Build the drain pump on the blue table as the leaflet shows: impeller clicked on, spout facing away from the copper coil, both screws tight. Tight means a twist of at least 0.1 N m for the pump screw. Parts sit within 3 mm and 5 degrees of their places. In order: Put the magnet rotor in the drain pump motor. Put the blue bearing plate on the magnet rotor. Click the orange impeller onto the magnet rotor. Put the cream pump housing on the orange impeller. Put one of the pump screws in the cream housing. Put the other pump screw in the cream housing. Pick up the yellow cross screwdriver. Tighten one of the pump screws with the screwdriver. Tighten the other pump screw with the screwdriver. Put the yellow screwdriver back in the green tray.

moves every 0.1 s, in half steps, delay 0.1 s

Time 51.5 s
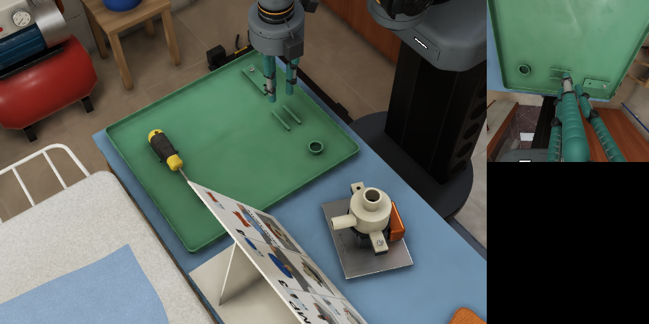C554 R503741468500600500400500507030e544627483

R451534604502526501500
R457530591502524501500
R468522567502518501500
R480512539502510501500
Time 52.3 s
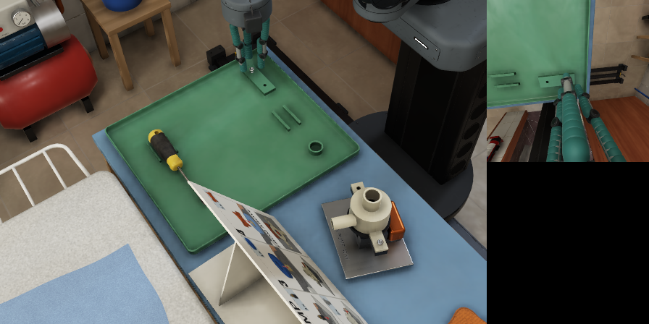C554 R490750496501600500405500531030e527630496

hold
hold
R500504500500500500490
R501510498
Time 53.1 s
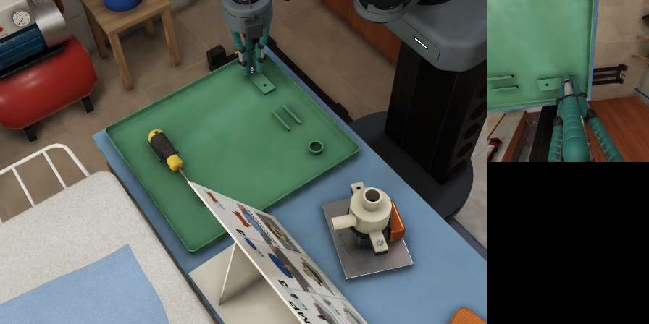C554 R490753495500600501405500531020e525632495

hold
hold
hold
R500500500500500500480
hold
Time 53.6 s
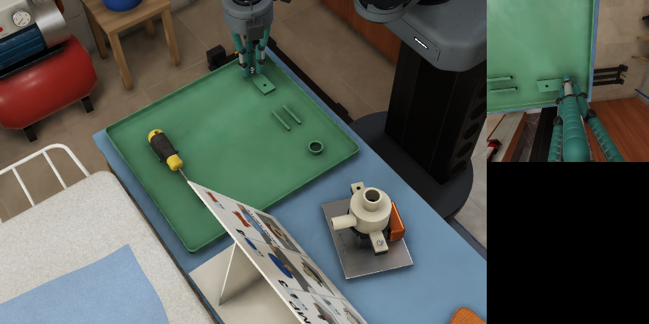C554 R490754495500600500405500531020e524632495

hold
hold
hold
hold
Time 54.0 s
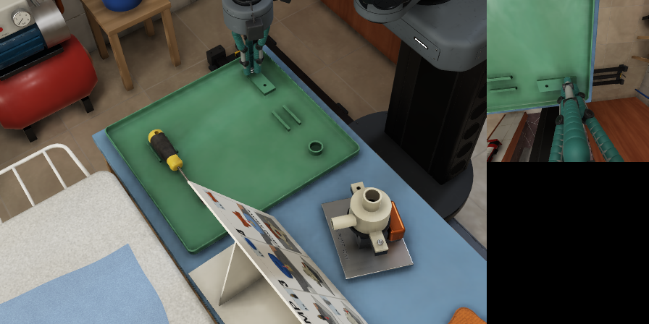C554 R490754495500600500405500531010e524632495

hold
hold
hold
hold
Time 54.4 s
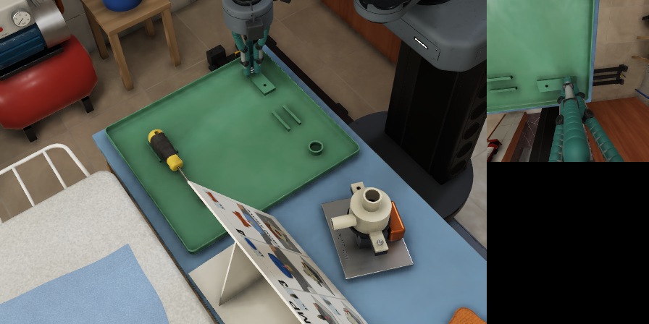C554 R490754496500600500405500531009e524632495

R500496500
R500490500
R501478498
R502466497
R509458482
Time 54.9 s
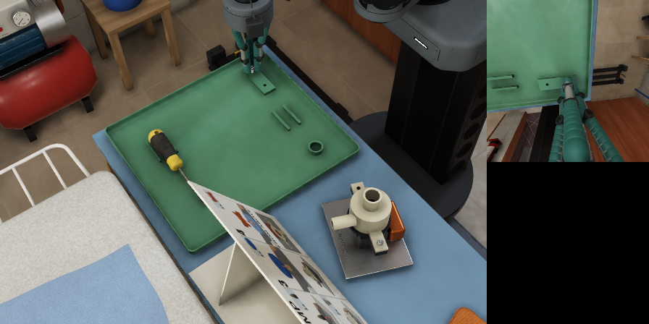C554 R490752495499600500405499531009e526631495

R519458465
R534464439
R547470414
R555476397
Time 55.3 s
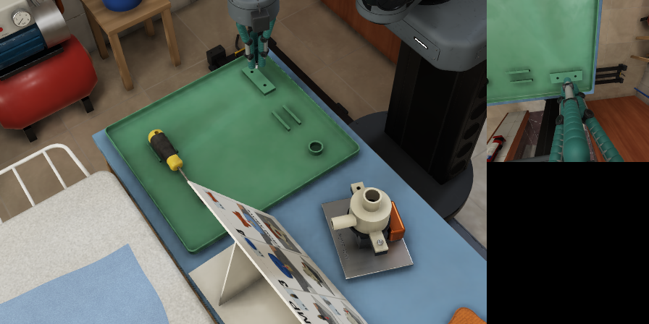C554 R494743488499600500405499531009e537628492

R558478392499500497500
R561478392
R561478392
R561478392
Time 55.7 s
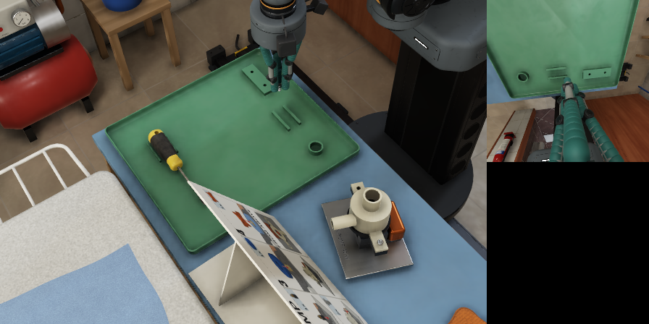C554 R507738466500600501405500531009e549627482

R559478391
R559478391
R559478391
R559478391e531510451
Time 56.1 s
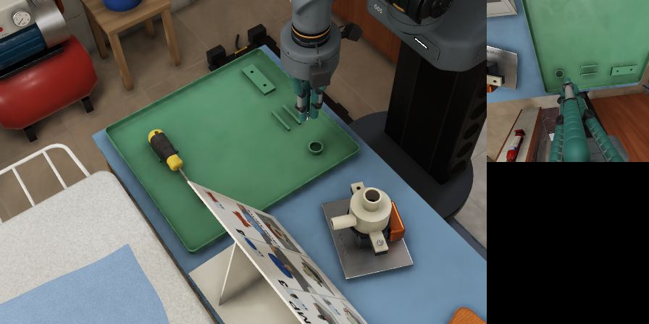C554 R519733442500600501405500531009e557627474

R559478391
R558482395
R553488404
R539504426
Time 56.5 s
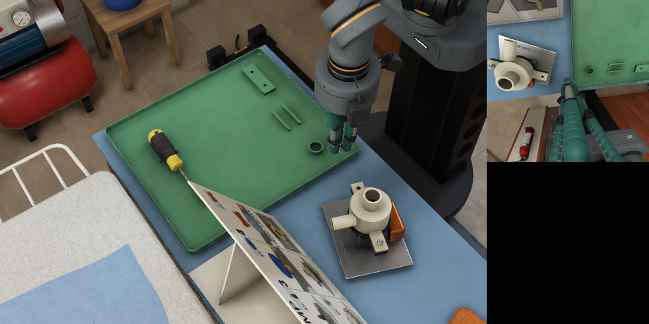C554 R531729422500600501405500531009e562630462

R527520449
R513530475
R503534492
R498526499
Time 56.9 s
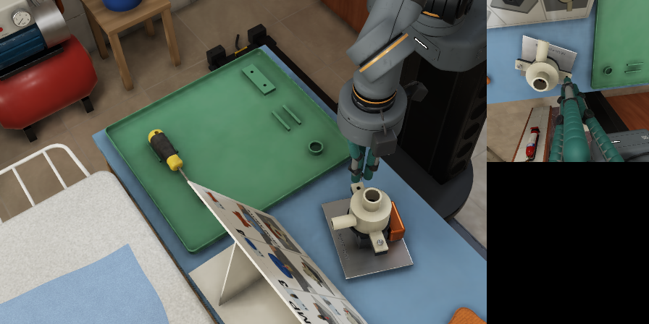C554 R539731407500600501405500531009e564633454

R499514502
hold
hold
hold
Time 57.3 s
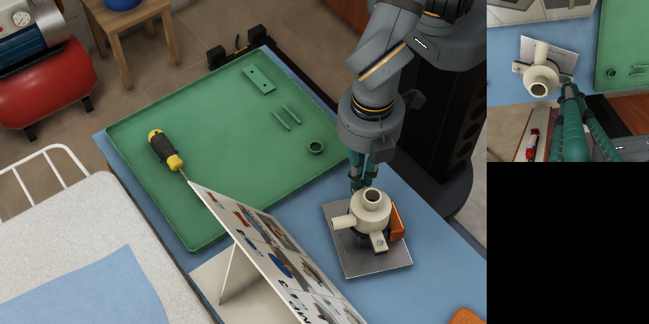C554 R539735407500600500405500531009e563634453

hold
hold
R498504499
R498506499501502498500
R500508500
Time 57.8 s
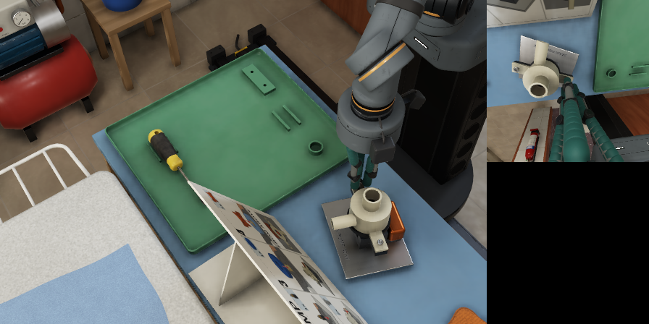C554 R539736407500600501405500531009e563634453

R500508500502500501500
R500510500
R500512500
R500512500
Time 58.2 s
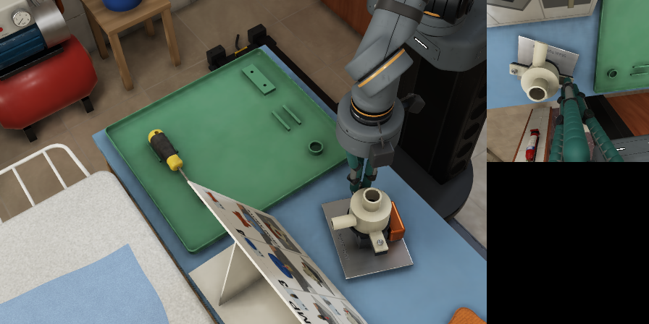C554 R539738407500600502405500532009e562635451

R500512500
R500510500
R500506500
hold
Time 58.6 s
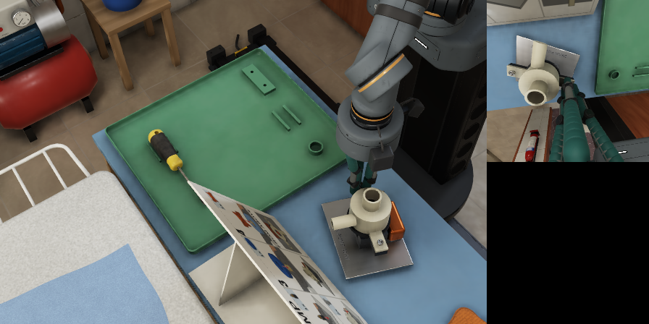C554 R539740407500600502405500532009e562636450

hold
R498502499500500500510
R498502499500500500508
hold
hold
